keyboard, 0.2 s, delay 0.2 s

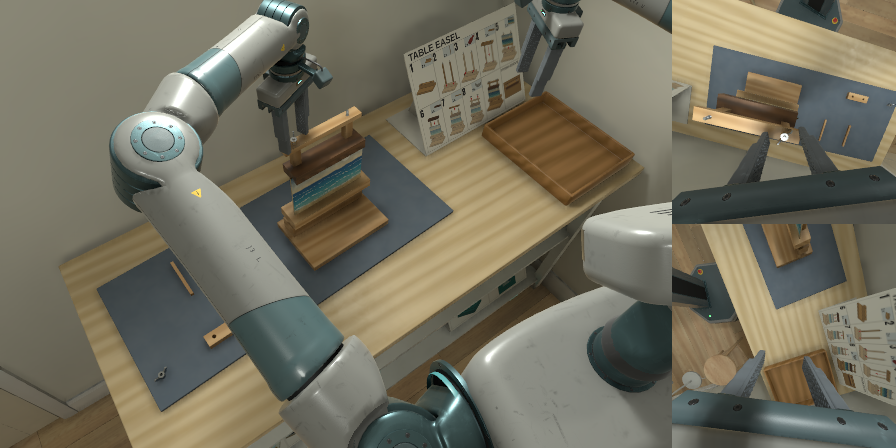R 408 671 835, 0 100 0, -13 1 99, 69. L -91 714 706, -1 100 1, -52 1 -86, 54. Base. Camera 1061, -1 82 57, 100 1 0

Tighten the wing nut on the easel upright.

L> q8
